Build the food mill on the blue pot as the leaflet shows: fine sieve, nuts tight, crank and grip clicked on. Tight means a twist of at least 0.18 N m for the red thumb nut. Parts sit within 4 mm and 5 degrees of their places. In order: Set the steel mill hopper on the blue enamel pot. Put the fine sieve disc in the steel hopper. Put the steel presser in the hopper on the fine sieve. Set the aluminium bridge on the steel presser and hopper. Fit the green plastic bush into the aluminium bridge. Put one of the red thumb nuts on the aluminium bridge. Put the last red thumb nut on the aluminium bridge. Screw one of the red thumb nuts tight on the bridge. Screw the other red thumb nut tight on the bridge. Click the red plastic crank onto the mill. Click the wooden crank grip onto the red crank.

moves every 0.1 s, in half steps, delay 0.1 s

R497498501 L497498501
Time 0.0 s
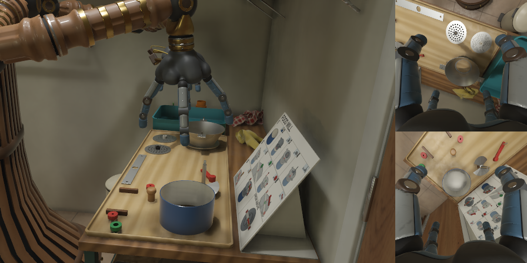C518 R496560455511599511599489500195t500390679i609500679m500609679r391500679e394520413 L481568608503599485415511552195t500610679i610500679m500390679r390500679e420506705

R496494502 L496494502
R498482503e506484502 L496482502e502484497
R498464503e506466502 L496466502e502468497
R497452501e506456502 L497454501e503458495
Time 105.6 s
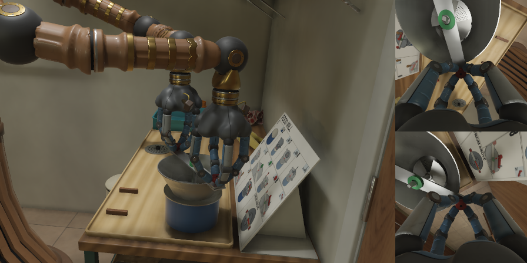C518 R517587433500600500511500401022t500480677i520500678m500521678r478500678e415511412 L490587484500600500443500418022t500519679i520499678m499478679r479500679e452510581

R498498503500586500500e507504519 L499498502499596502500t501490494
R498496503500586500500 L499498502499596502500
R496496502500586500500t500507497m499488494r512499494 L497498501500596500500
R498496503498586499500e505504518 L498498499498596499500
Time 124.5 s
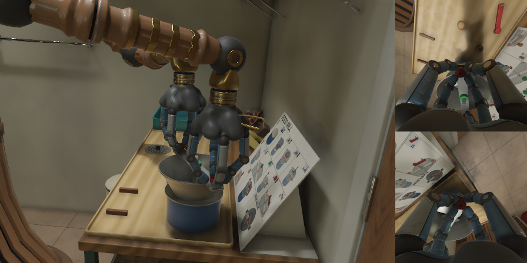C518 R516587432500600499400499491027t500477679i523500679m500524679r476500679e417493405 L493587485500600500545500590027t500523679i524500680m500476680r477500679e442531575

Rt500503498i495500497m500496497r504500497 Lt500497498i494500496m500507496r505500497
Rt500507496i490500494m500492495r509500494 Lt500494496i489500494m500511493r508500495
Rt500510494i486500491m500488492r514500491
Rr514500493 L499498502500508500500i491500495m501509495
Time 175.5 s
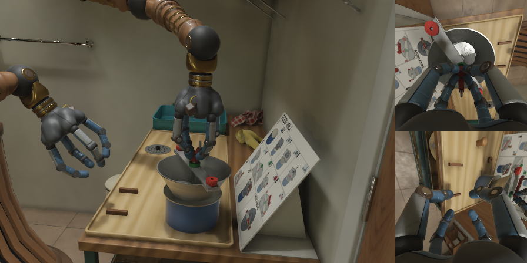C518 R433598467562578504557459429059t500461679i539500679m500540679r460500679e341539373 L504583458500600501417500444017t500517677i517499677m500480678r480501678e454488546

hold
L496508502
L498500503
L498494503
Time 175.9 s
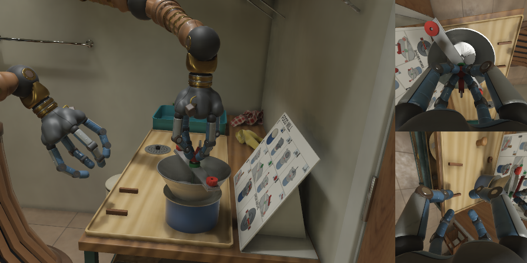C518 R434598467562578505557459429059t500461679i539500679m500540679r460500679e341539372 L504583457500600500417500444017t500517677i517499677m501481678r480501678e455488546

L496488502
L495486504
L495486504
hold
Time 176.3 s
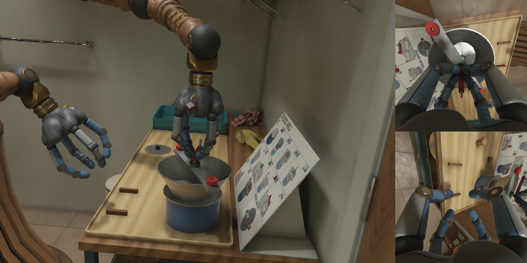C518 R434598467562578505557459429059t500461679i539500679m500540679r460500679e341539372 L504582457499600500417500444017t500517677i517499677m501481678r480501678e455487547

hold
hold
L499502502t500486492i479501487m499524486r523499486
L498506503t500495498i492500496m500508496r508500496
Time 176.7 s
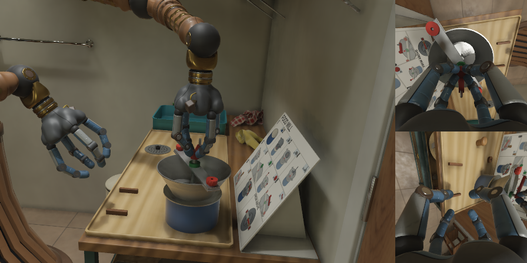C518 R434598467562578505557459429059t500461679i539500679m500540679r460500679e341539372 L504581458500600500417500444017t500517677i517499677m501481678r480501678e455487548

L498504503t500501500i501500500m500499500r499500500
Li501500500
Lt500501499i501500500m501498500r498500500
L498494503t500502499i501500499m501498499r498500499
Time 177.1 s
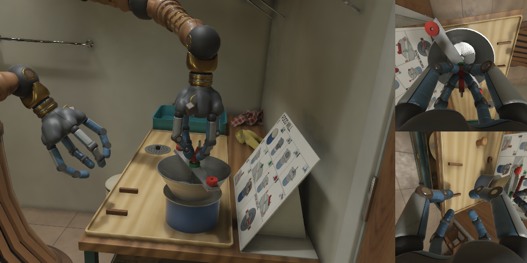C518 R434598467562578505557459429059t500461679i539500679m500540679r460500679e341539372 L504582458499600500417500444021t500519678i519499678m500479679r479501679e455487547

L497476505t500506500i506500500m500494500r494500500
L494458513500504500500t500513501i513501500m499489500r489500500
L484452542500510500500t500517501i518501501m499484500r484499500
L472460575500514500500t500513501i515501501r487499500
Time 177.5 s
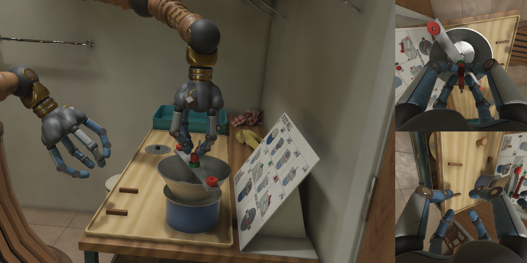C518 R434598467562578505557459429059t500461679i539500679m500540679r460500679e341539372 L503578458500600500417500445033t500526678i525499678m501473678r473501678e456485549

L466476598500518500500t500508501r492499501
L463494603499518502500m500496501
L463510603501518503500
L462520600502518501500
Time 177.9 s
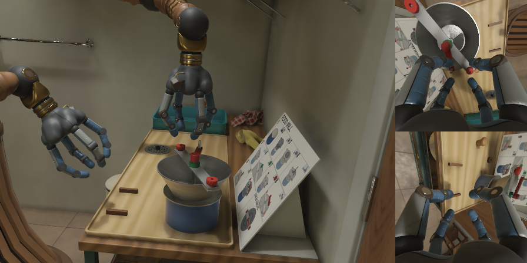C518 R434598467562578505557459429059t500461679i539500679m500540679r460500679e341539372 L497572477501600499411501455059t500539679i539500679m500461678r461500679e460480573

L463532595502518501500
L467542593501518503500e487526585
L468552587501518503500
L470564581502518501500
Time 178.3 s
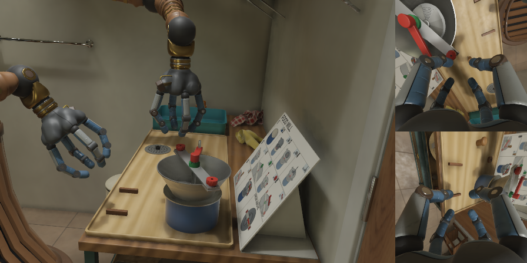C518 R434598467562578505557459429059t500461679i539500679m500540679r460500679e341539372 L489579497501600500405501468060t500540679i539500679m500460679r461500679e458482594

L473576569502518501500
L478584558502518501500
L483594539500518500500
L490596522500518500500
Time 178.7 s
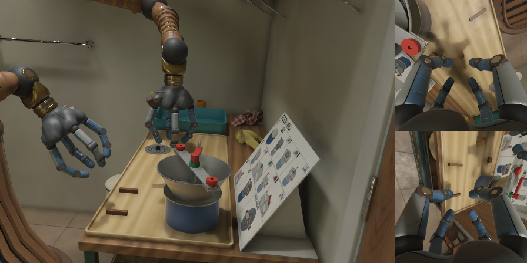C518 R434598467562578505557459429059t500461679i539500679m500540679r460500679e341538372 L484596513500600500402500482060t500540679i539500679m500460679r461500679e454489606

L498582499500512500500
L506560480500506500500
L506538477e499534466
L502522487
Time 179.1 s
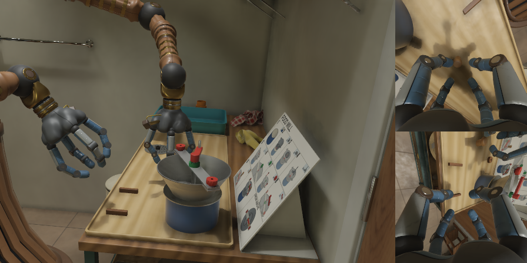C518 R434598467562578504557459429059t500461679i539500679m500540679r460500679e341539372 L484614513500600500400500491060t500540679i539500679m500460679r461500679e453498602

L501508496
hold
hold
hold
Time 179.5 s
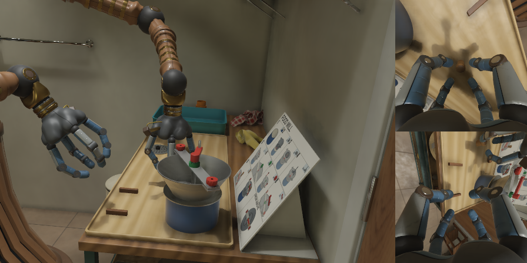C518 R434598467562578505557459429059t500461679i539500679m500540679r460500679e341538372 L484617511500600500400500491060t500540679i539500679m500460679r461500679e453501600

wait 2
L498498499
hold
L498498499
hold
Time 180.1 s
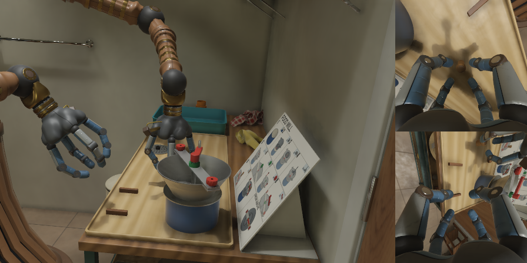C518 R434598467562578504557459429059t500461679i539500679m500540679r460500679e341538372 L484617511500600500400500491060t500540679i539500679m500460679r461500679e453501600

hold
hold
L499528502t500494500i495500500m500506500r506500500
L499554502t500488500i489500500m500512500r512500500
L499550502t500487500i489500500m500513500r513500500
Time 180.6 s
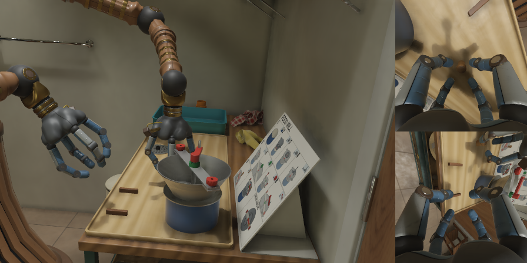C518 R434598467562578504557459429059t500461679i539500679m500540679r460500679e341538372 L485619511500600500400500491058t500539679i539500679m500461679r461500679e453503599

L499530502t500487500i488500500m500513500r513500500
L497512501498502499500t500487500i488500500m500513499r514500499
Lt500494500i488500500m500507499r507500499
Lt500494499i494500499m500507499r507500499
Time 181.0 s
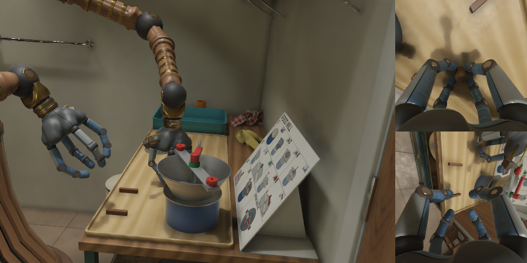C518 R434598467562578505557459429059t500461679i539500679m500540679r460500679e341538372 L485627511500600500400500492026t500522679i525500679m500476680r477500680e452507597

Lt500498499i499500499m500502499r502500499
L499498502t500495498i495500497m500507497r507500497
Lt500492495i489500493m500512493r512500493
Lt500493496i490500494m500511494r510500494
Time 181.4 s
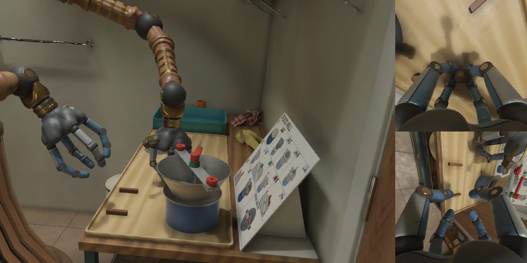C518 R434598467562578505557459429059t500461679i539500679m500540679r460500679e341538372 L485627511500600500400500492018t500518679i520500679m500480679r481500679e451507597

Li491500496
hold
L499494502
L499478502r509499496
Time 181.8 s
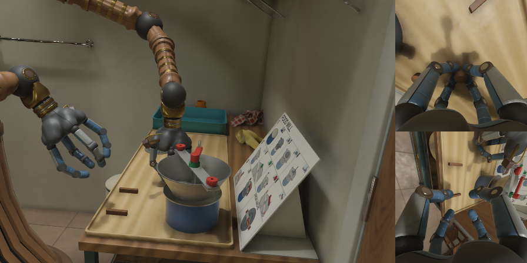C518 R434598467562578505557459429059t500461679i539500679m500540679r460500679e341538372 L485627511500600500400500492016t500517678i519500678m501481678r483500678e452507597

L499456502
L498428499
L498408499e511454517
L502400497t500492496i490500494m499511494r511500494e511452512
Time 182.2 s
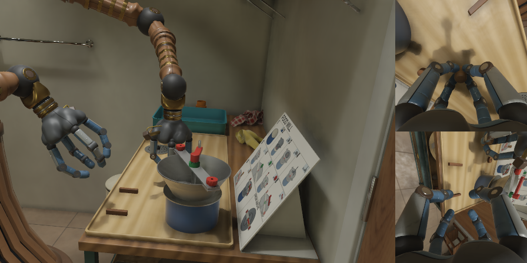C518 R434598467562578505557459429059t500461679i539500679m500540679r460500679e341538372 L485618511500600499400500492016t500517678i519500678m501481678r482500678e453501600

L507400490t500491496i489500494m499513494r512500494e512450503
L511402481t500490495i487500493m499514492r514499492e513450492
L516406472e513452480
L524412461e514458464
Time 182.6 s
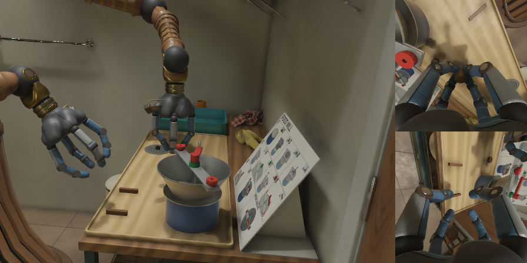C518 R434598467562578504557459429059t500461679i539500679m500540679r460500679e341539372 L486596508501600499400501492016t500517679i518500678m500481678r482500678e455490602

L531418451e516466448
L536430442
L541442436
L546456427
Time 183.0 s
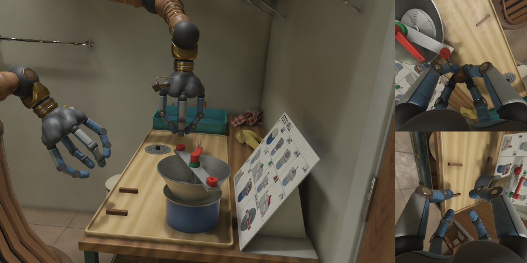C518 R434598467562578504557459429059t500461679i539500679m500540679r460500679e341539372 L493579498500600500400500492016t500517678i518500678m500481678r483500678e458481593

L548468424
L543484432i488501494
L534496446
L523502465
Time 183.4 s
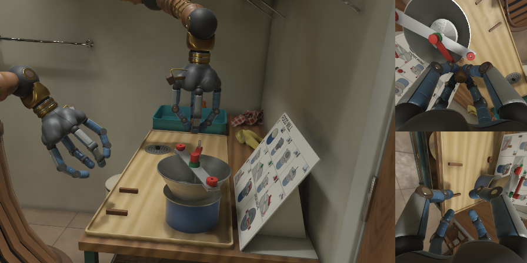C518 R434598467562578504557459429059t500461679i539500679m500540679r460500679e341539372 L503572482499600500400499492016t500517678i518500678m500481678r483500678e460479574

L511504483
L504502498
L499500502
hold
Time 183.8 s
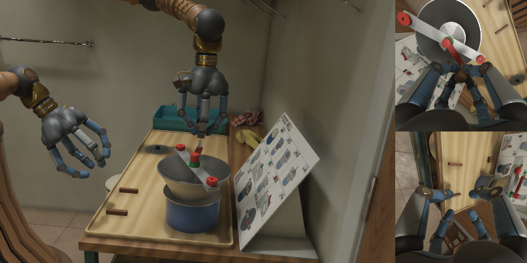C518 R434598467562578505557459429059t500461679i539500679m500540679r460500679e341539372 L507573476499600500400499492016t500517679i519500678m501481678r483500678e459480567

hold
L498504503t501489493i485501492m499517491r516499491
L496510507t501485491i480501488m499522487r521499487
L496512507t501484490i479501487m499523486r522499486
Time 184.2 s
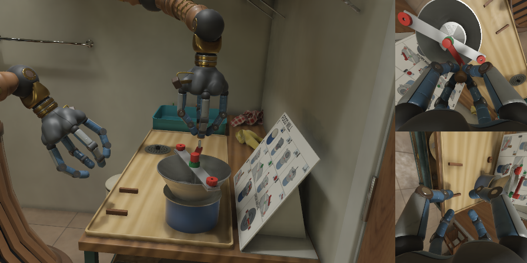C518 R434598467562578505557459429059t500461679i539500679m500540679r460500679e341538372 L507573476500600500400500492016t500517678i518500678m501481678r483500678e459480567

L497514505t501483490i478501486m499525485r524498485
L498518503i477501486m499526484
L497520501t501482489i476501485m499526483r525499484
L497520501t501482489
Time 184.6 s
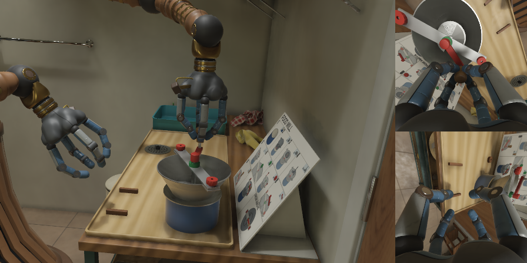C518 R434598467562578505557459429059t500461679i539500679m500540679r460500679e341538372 L507577477500600500400500492015t500516678i518500678m501482678r483500678e459482567

L499522502t501482489
L498520503
L498518503
L496520502t501482489m499527483r526498483
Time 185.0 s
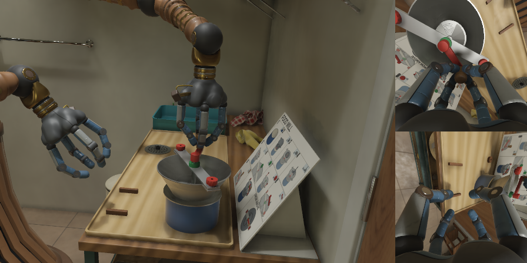C518 R434598467562578505557459429059t500461679i539500679m500540679r460500679e341538372 L507581477500600500400500492015t500516678i518499677m501482678r483500678e459484566

L496520499500500500500
Li474501483r527500482
Lt500481488m500528482
Lr528500482
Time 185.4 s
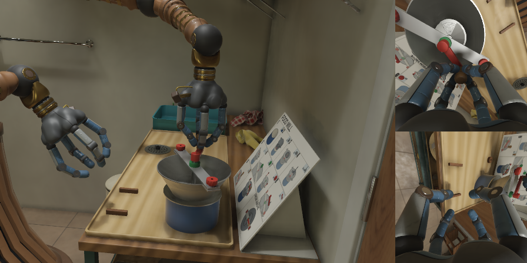C518 R434598467562578504557459429059t500461679i539500679m500540679r460500679e341538373 L507582477501600500400501492014t500516678i517499677m500482678r483500678e459485566

L494518498i474501483
hold
Li473501482m500529481r529500481
L494516498
L494508498
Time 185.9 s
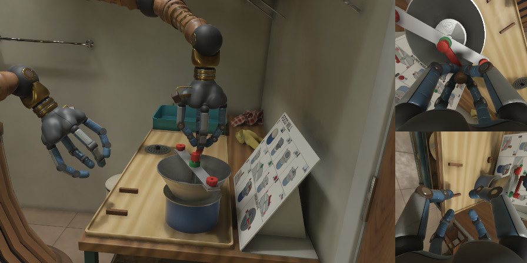C518 R434598467562578504557459429059t500461679i539500679m500540679r460500679e341538372 L507582477501600500400501492014t500516677i517499677m500482678r483500678e459485566

L494500498
L494494498
L494488498
L494488501
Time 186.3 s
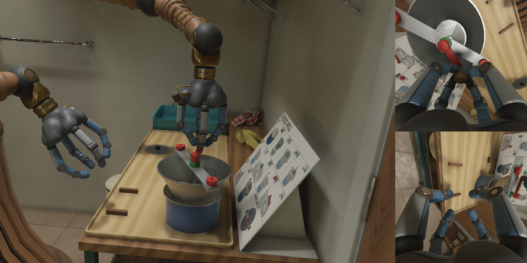C518 R434599467562578505557459429059t500461679i539500679m500540679r460500679e341539372 L507581476500600500400500492014t500516678i517499677m501482678r483500678e459485566

L496490502
hold
hold
Lm499528482r527499482
hold
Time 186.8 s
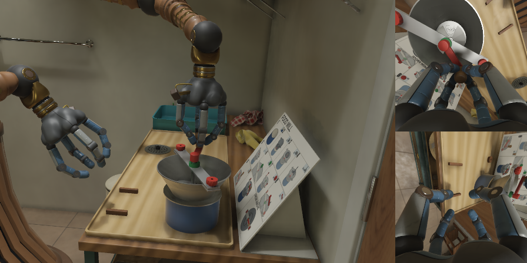C518 R434598467562578505557459429059t500461679i539500679m500540679r460500679e341538372 L507580476500600500400500492014t500516678i518499677m501482678r483501677e459484566

Lt500485491i479501487m499521487r521499487
L498500503t500495497i492500496m500508496r508500496
L498504503t500501500i501500500m500499500r499500500
L498504503t500501500i501500500m500499500r499500500
Lt500502500i502500500m500499500r499500500
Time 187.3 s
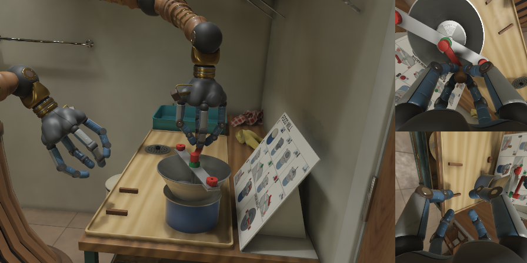C518 R434598467562578505557459429059t500461679i539500679m500540679r460500679e341538372 L507581476500600500400500492018t500518678i519499678m501480678r482501678e459484566

Lt500502499m500498499r498500499
Lt500507500i506500500m500495500r494500500
Lt500512500i512500500m500487500r486500500
Lt500516501i517501501m499483501r483500501
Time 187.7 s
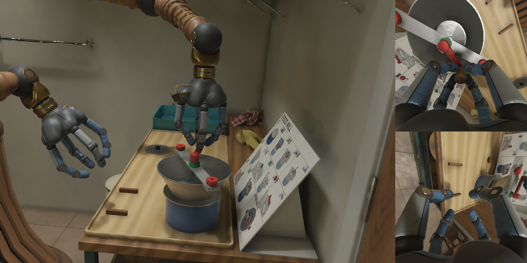C518 R434598467562578505557459429059t500461679i539500679m500540679r460500679e341538372 L507581476500600500400500492026t500523678i523499678m501477678r478501678e459484566

Lt500514501i515501501m499486501r485500501
L498496503t500509501
L498476503
L499452504
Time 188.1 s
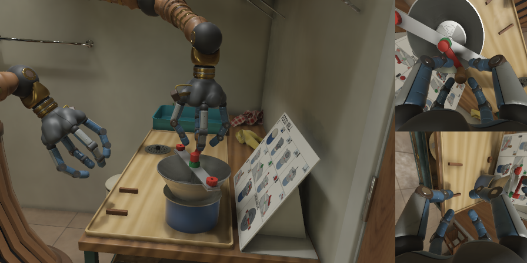C518 R434598467562578505557459429059t500461679i539500679m500540679r460500679e341538372 L507580476500600500400500492058t500539679i539500679m500461679r461501679e459484566

L499428512499500497500m500499500
L498422525499498494500
L496446560497494486500
L494482592497492479500
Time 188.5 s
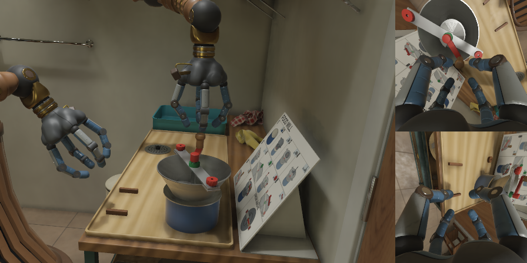C518 R434598467562578505557459429059t500461679i539500679m500540679r460500679e341538372 L507566480504600499401504491059t500539679i540500679m500460679r461501679e460476572

L494506606495492475500e492492617
L495514605495492475500
L493520604494492477500
L493522601494492477500
